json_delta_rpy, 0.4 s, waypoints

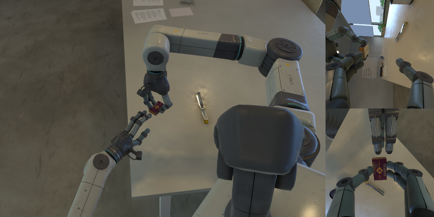R 499 -331 207, 0 0 -100, 100 0 0, 27, tips 0 -22 145, 12 22 146, -12 22 146. L 509 -280 151, 0 -100 0, 0 0 -100, 74, tips 0 46 146, 12 -45 147, -12 -45 147. Camera 90 169 905, 41 -53 -74, -79 -61 1

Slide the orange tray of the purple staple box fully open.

{"right": {"position": {"x": 0.5, "y": 0.7, "z": -0.1}, "grip": 0.09, "thumb": {"thumb_x": 0.0, "thumb_y": 6.8, "thumb_z": -2.0}, "index": {"index_x": 0.0, "index_y": -5.0, "index_z": -1.2}, "middle": {"middle_x": 0.0, "middle_y": -5.0, "middle_z": -1.2}}, "left": {"position": {"x": -0.1, "y": -14.8, "z": -0.1}, "rotation": {"roll": 0.1, "pitch": 0.0, "yaw": 0.1}, "thumb": {"thumb_x": 0.0, "thumb_y": 0.0, "thumb_z": 0.1}, "index": {"index_x": 0.0, "index_y": 0.3, "index_z": 0.0}, "middle": {"middle_x": 0.0, "middle_y": 0.4, "middle_z": 0.0}}}
